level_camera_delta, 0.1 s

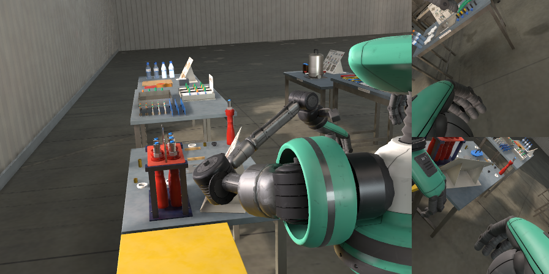R 525 308 1103, 1 100 1, -37 -1 93, 38, tips 15 20 125, 21 73 126, 4 73 126, -12 74 122, -28 76 109. L 350 427 1130, 0 100 0, -90 0 -43, 38, tips 15 -20 124, 21 -73 125, 4 -73 125, -13 -74 122, -28 -76 110. Base. Camera 799, -2 28 96, 100 5 0

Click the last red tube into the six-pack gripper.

R500500501500500500501t500500500m500500500r500500500l500500500 L500500501500500500501t500500500i500500500m500499500l500500500 B520468517
